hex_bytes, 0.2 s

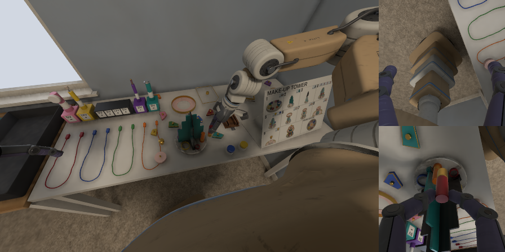R 97 443 344, -27 96 8, -30 -1 -95, 14, tips 0 -15 146, 0 15 146. L -340 287 70, 0 100 0, 20 0 98, 126, tips 0 75 146, 0 -74 147. Base. Head -29 52. Camera 608, 0 79 62, 100 0 0

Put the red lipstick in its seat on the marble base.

79A8FB9BF7EC7DB794FF080080080080080080080B801804800800800000800800800800800800800800800800800
